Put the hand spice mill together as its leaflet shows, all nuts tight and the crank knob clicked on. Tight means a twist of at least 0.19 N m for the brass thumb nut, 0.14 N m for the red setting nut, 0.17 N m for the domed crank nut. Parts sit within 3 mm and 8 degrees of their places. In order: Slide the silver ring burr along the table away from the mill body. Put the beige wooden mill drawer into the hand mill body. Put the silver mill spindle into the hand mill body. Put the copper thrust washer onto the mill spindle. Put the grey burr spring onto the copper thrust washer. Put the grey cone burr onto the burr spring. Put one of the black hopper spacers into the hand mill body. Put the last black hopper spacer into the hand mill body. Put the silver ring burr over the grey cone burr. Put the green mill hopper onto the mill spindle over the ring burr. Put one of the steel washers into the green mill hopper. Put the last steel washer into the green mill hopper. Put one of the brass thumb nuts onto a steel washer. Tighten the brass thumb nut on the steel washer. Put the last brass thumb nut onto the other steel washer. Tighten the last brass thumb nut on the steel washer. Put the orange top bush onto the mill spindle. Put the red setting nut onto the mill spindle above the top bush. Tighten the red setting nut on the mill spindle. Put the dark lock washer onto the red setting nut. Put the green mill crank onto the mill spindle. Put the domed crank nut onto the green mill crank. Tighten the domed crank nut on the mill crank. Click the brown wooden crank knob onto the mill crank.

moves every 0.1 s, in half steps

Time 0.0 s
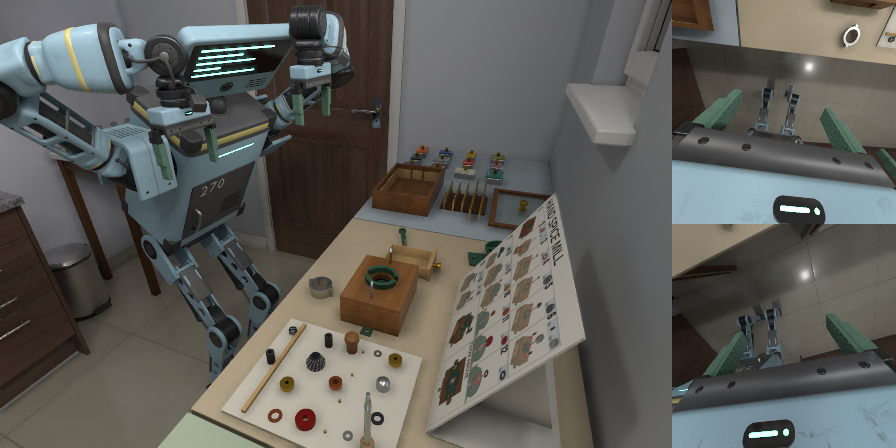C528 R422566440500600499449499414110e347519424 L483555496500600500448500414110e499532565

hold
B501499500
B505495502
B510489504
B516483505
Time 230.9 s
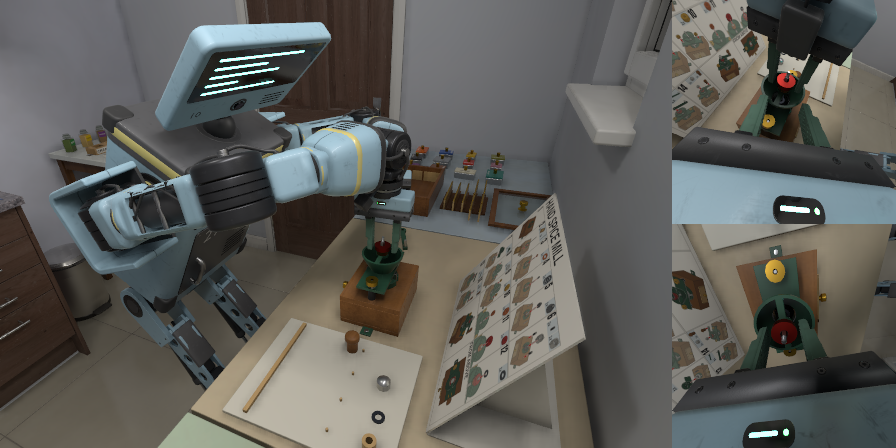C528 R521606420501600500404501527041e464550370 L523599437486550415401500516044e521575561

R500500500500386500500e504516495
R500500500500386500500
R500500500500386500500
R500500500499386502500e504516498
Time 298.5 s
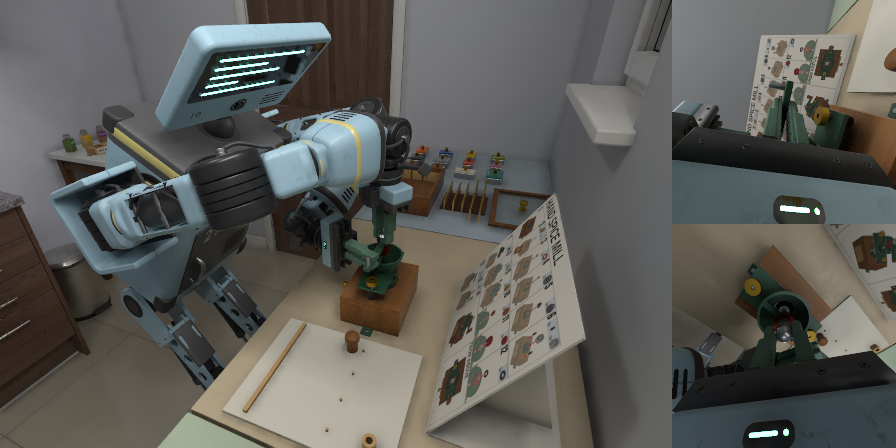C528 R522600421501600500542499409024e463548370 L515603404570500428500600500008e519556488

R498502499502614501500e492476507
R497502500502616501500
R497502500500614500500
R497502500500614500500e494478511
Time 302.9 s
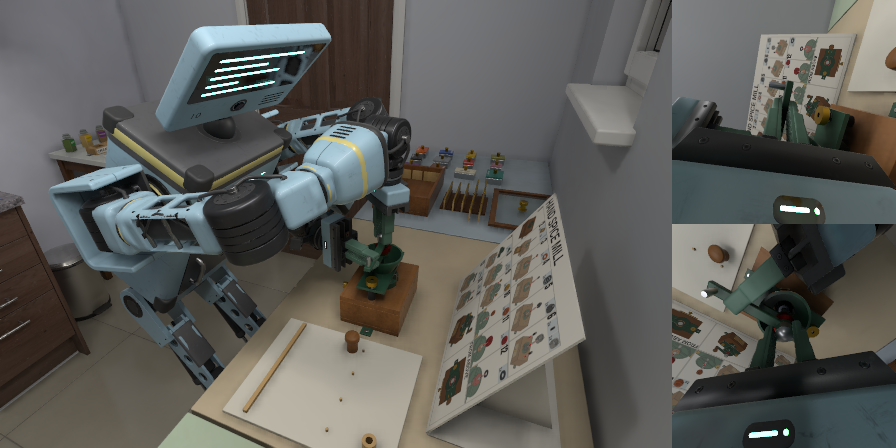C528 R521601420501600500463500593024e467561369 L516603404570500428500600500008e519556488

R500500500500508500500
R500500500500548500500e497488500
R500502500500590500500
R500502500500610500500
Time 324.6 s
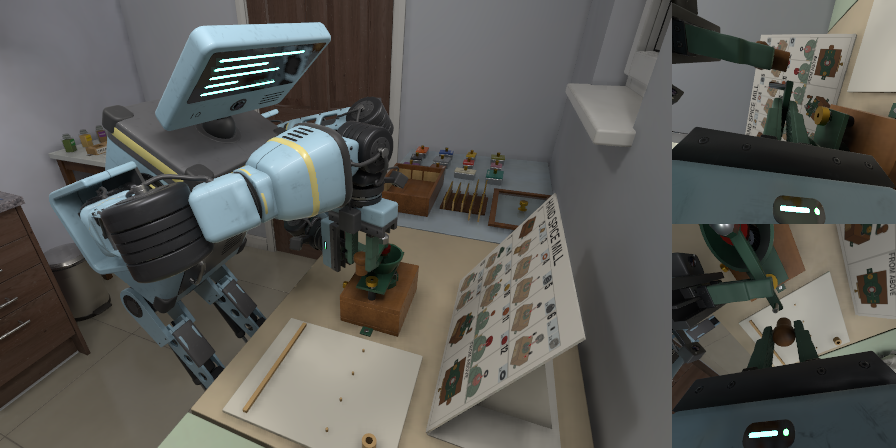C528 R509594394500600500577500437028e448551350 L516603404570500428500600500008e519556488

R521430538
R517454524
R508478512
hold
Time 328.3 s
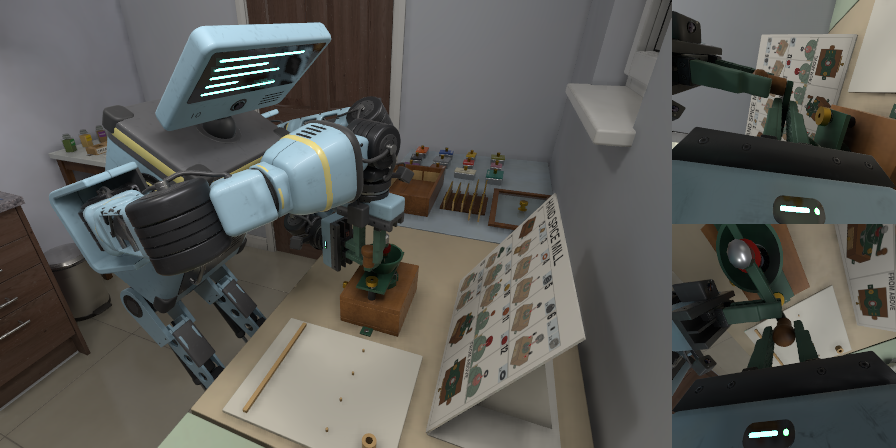C528 R512597399501600502578501437028e451553352 L516603404570500428500600500008e519556488

R498502499500500500516 L499502502501500498518
hold
L500500500500500500500
hold
hold
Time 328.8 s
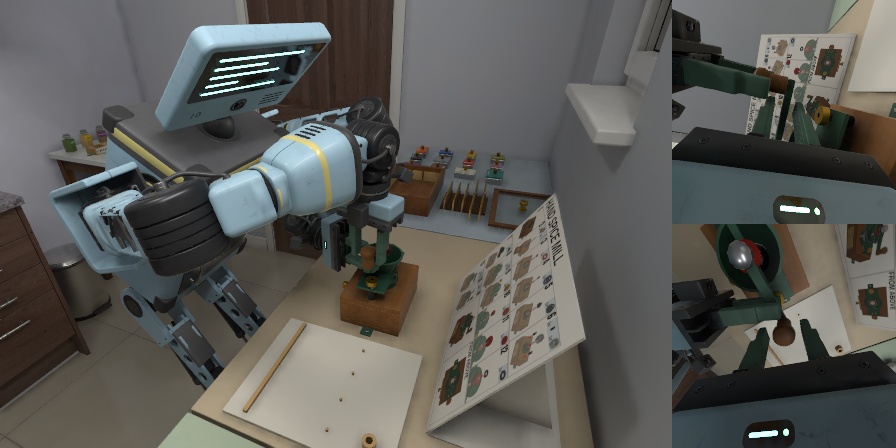C528 R512597399501600502578501437044e451553352 L516603404570500428500600500026e519556488

hold
R500482500 L490500510
R500460497 L481500520
R490432487e485464503 L467496535
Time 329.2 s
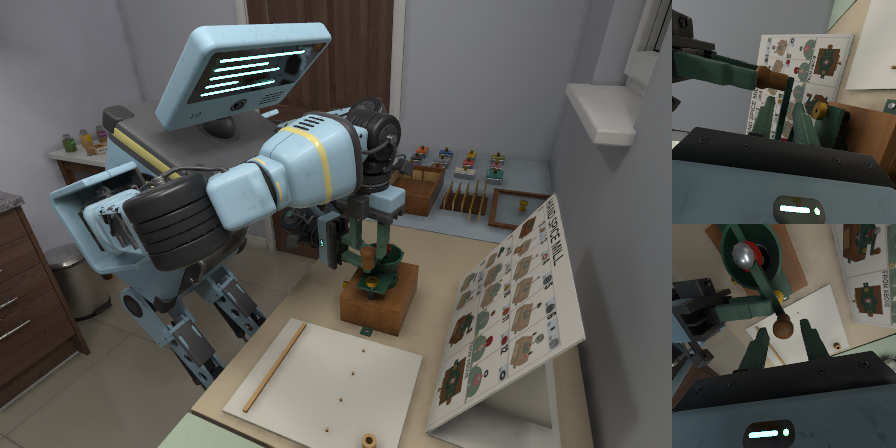C528 R512592398500600502578501437044e451552352 L513603407570500428500600500026e519556488

R477418471 L460486540
R463416447 L465460534e496468512
R453430431 L479436519e492452522
R458448438 L488418511e492442535
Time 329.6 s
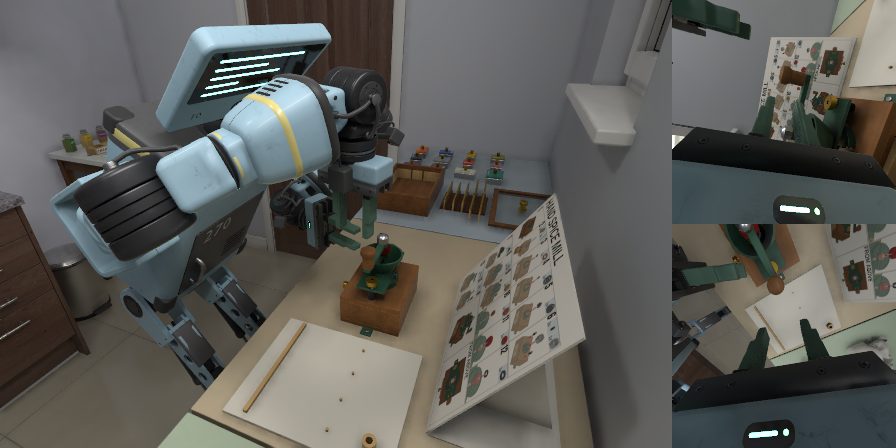C528 R503575387501600502578501437044e443545348 L507593413570500428500600500026e519551491

R472468459 L491414508e493442541
R487486481 L495434506e493460531
L497458503e495474519
L499480502
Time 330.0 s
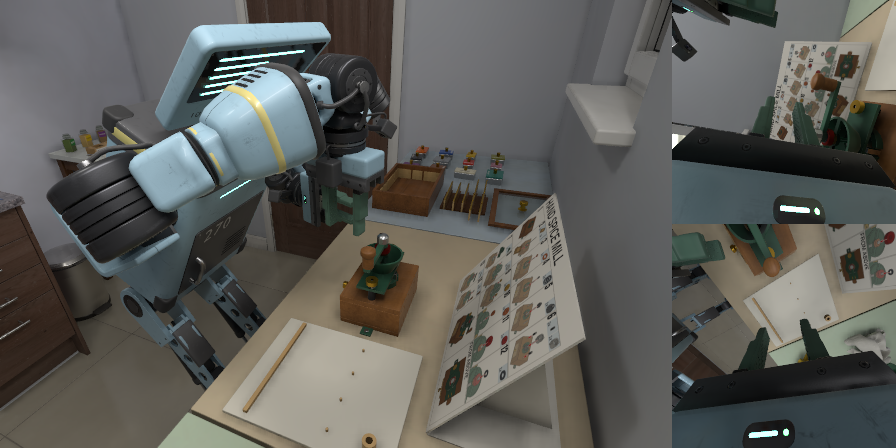C528 R501572383501600502578501437044e438544346 L506581414570500428500600500026e517542497

hold
hold
hold
hold
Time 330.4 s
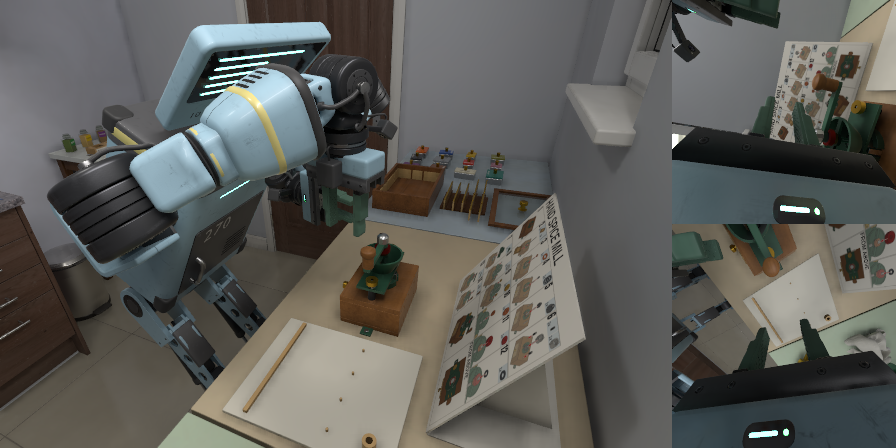C528 R501572383501600502578501437044e438544346 L505581415570500428500600500026e517541498

hold
hold
hold
hold
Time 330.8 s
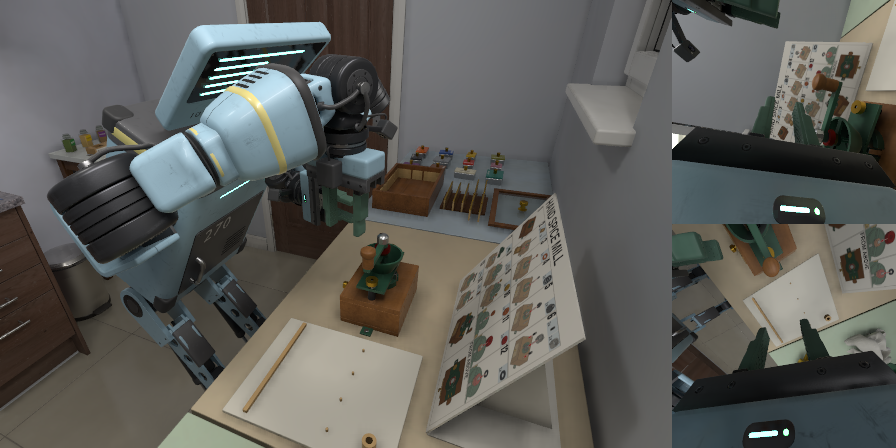C528 R501572383501600502578501437044e438544346 L506581414570500428500600500026e517541498

done
